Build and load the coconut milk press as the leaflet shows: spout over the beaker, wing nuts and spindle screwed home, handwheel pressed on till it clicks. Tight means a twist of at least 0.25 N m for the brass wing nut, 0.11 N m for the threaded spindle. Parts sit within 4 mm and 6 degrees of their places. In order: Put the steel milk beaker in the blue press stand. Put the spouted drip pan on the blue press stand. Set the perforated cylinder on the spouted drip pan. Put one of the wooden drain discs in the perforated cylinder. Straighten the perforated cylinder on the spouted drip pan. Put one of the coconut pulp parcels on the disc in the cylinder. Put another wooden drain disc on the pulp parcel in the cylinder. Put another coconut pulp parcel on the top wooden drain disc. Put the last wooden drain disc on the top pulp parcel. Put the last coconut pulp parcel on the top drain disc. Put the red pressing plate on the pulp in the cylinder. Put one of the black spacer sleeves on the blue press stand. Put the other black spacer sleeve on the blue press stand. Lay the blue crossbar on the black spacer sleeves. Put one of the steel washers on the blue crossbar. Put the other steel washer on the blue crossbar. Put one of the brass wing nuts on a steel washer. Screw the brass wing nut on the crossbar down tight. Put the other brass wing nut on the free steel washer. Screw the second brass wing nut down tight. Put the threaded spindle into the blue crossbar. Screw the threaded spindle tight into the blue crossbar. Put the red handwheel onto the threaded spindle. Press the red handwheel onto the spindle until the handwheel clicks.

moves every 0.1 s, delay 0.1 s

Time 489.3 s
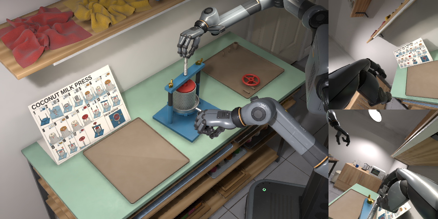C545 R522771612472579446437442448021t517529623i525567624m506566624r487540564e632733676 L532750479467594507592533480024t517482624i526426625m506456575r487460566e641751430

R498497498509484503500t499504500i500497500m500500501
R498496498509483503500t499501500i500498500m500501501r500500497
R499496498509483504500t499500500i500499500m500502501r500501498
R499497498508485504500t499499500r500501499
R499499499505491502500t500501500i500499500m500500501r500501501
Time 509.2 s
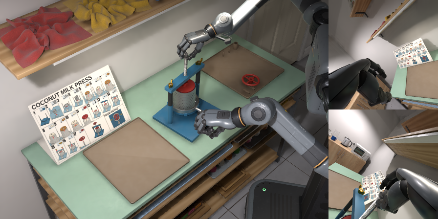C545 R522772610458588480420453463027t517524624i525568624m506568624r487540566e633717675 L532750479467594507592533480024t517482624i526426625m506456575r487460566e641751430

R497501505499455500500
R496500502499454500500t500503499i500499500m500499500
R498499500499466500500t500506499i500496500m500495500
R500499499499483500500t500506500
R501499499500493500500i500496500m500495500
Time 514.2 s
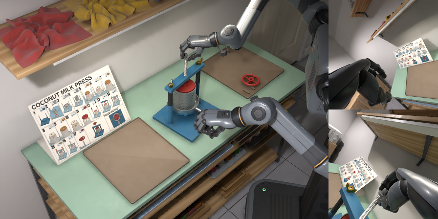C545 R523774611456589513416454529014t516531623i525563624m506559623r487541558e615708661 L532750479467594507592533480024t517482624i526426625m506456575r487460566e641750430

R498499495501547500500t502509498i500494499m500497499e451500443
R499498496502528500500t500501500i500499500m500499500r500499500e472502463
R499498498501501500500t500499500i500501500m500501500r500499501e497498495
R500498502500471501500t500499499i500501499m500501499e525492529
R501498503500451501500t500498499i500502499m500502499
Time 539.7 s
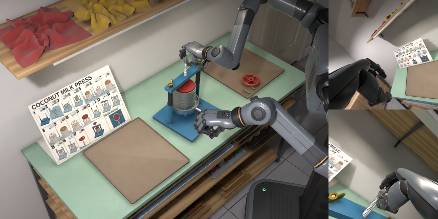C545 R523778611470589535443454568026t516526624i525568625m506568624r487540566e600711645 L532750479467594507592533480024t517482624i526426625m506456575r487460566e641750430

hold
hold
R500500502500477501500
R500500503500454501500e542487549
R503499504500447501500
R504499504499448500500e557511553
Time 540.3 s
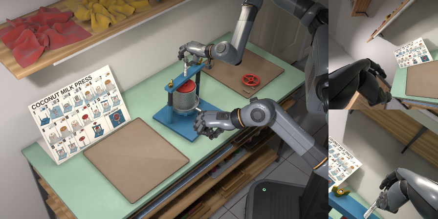C545 R522778611460589524425453546026t517525624i525568625m506568624r487540567e608708655 L531751478468594507592533481024t517482624i526426625m506456575r487460566e641751430

R502500504499451500500e553524545
R500500504500454501500
R499500503500457501500
R499501504500460500500
R500502506500463499500
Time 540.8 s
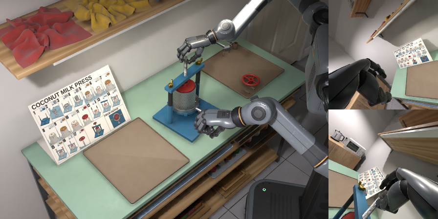C545 R522777610456588481419452467028t517524624i525568625m506568624r487540567e633722676 L532750479467594507592533480024t517482624i526426625m506456575r487460566e641750430

R499502507500464499500e494541500
R497501505499460500500
R496499502498455500500
R497499501499463500500t500506500i500495500m500496500
R498498500499479500500
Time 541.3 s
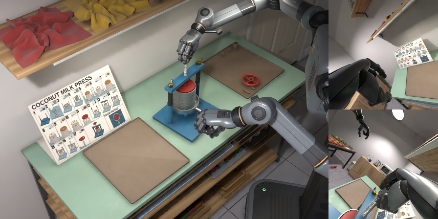C545 R522777611480588456462452421026t517525624i525568625m506568624r487540567e620737669 L532750479467594507592533480024t517482624i526426625m506456575r487460566e641751430

R500499500500490500500t500502500i500495500m500496500
R501499500500494500500t500500499i500496500m500496501
R501500499500507499500t501509498i500496499m500498499r500500499
R502501499500527499500t503524492i499490496m500492496r500500497
R504500499500540500500t504535486i499486494m500488493
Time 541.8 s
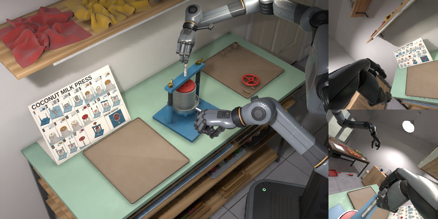C545 R522778611483588455465452419018t516528624i525562625m506562624r487540566e623736671 L532750479468594507592533480024t517482624i526426625m506456575r487460566e641751430

R504499498500539501500t505536484i499483493m500488494r500500497
R502498497500532501500t506532486i498481493r500500497
R501497496500529500500t507530487r500500497
R501496494499528501500t507528488i499482493m500490496r500500497
R500496494499531502500t507526489i499484494m500492496r500500497e491457491
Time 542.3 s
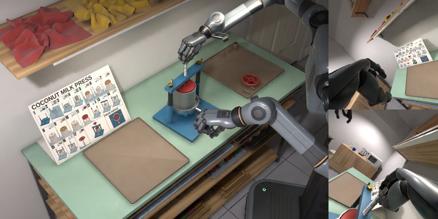C545 R522778612462588473425453452012t514533623i525563624m506560622r487540562e634727677 L532750479467594507592533480024t517482624i526426625m506456575r487460566e641751430

R500496495499534501500t507523491i499487495m500494497e485462487
R500497495501536500500t507520494i499490497m500496499r500501497e477476484
R499498494501540499500t506519494m500497499e466484477
R499498494501544499500t506518495e454488466
R498498495501549500500t506517495i499491497m500498499r500501499e445494454
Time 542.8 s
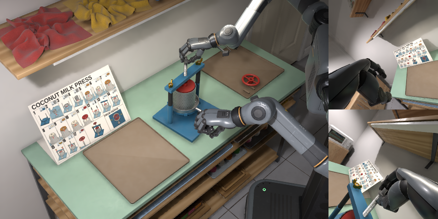C545 R523778611453589501412454507014t515531623i525563624m506559623r487541558e624712670 L532750479467594507592533480024t517482624i526426625m506456575r487460566e641750430

R496498495502554500500t506516495e441504443
R497498494502547500500t503509497i500495498m500499499e452511447
R498498495501527500500t500502500i500500501m500501500r500499500e473508465
R499498498501500500500t500499500i500501500
R499497502500471501500t500498500i500501500m500501500 L501498502
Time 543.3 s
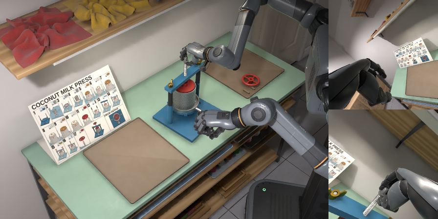C545 R523779611469589535441454566016t514530623i525564625m506561623r487541557e602713649 L531750479468594507592533481024t517482624i526426625m506456575r487460566e641750430

R500498503500452501500t501498500i500502500m500501500
R501500503500447500500i500503500m500502500
R501501503500448500500t500499499i500503500m500503500e558515549 L500500501
R500500503499451500500e551523538
R498499504499454501500
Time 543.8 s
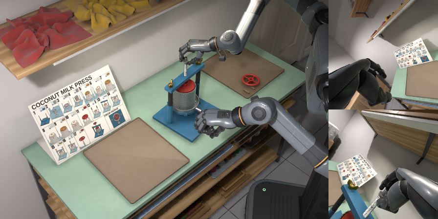C545 R523778610454588504412453509022t515526623i525567625m506563623r487541557e623714669 L532750479467594507592533480024t517482624i526426625m506456575r487460566e641750430

R498499503500455501500t500499500m500501500r500500501
R498501504501455500500 L500500499
R498502506500455499500e493543500
R497502506499454499500r500500501e474533488
R495499503498453500500t502500501i500499500m500502502r500499505
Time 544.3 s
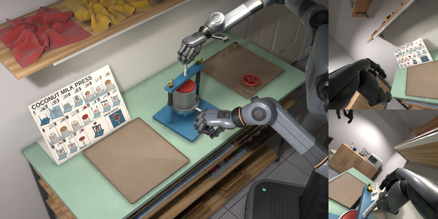C545 R522778611468588466439453436026t515524623i525568625m506565623r487541558e629733675 L532750479467594507592533480024t517482624i526426625m506456575r487460566e641750430

R497499502499463500500t502505501i499494500m500498502r500499509
R499499500499479500500m500497501
R500499500500491500500t500506500i500495500m500495500
R501499500500495500500t500505499i500498499m500498499
R501500499500509500500t501517495i499492497m500494497r500501498
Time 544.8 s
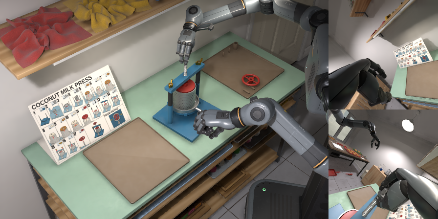C545 R522778611486588454472452417019t517527624i525563625m506563625r487540566e617737667 L531750479468594507592533480024t517482624i526426625m506456575r487460566e641750430

R501500499500529499500t503524491i499488495m500491495r500500497
R504499498500540500500t503520493i499491497m500494497
R504499497500539501500t503520493i499488496m500494498r500500497
R503499496500536500500t504523492i499485496m500492497r500500497
R501498495499534500500t506527489i499483494m500489495r500500497
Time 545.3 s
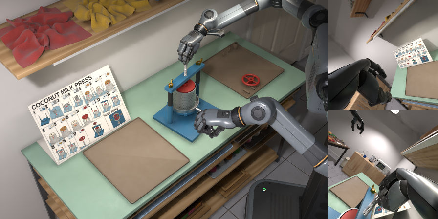C545 R522779611465588469433453443014t515531623i525563624m506559623r487540563e633729677 L532750479468594507592533480024t517482624i526426625m506456575r487460566e641750430

R501497494499535501500t506526490i499484495m500490496r500500497e497456495
R501497495500538501500t506524491i499487495m500492496e486462488
R501498495501541500500t506522493i499490497m500495498r500501497e475474483
R500499494501544499500t506519494i499491497m500497498e462481475
R500499494501546499500t506516496i499492498m500498499r500501498e450480461
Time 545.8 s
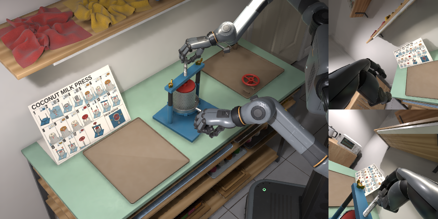C545 R523779611453588498412453501014t515530623i525562625m506558623r487541559e624714670 L532750479467594507592533480024t517482624i526426625m506456575r487460566e641750430

R498499495501549500500t506514496i499493498r500501499e443487449
R497499495502554500500t505512497m500498499r500501499e441501440
R498499494502545499500t502507499i500496499m500499500e454509447
R498499495501526499500t499501500i500501500m500501500r500499501
R499499497500509500500t499500500m500501500r500499501
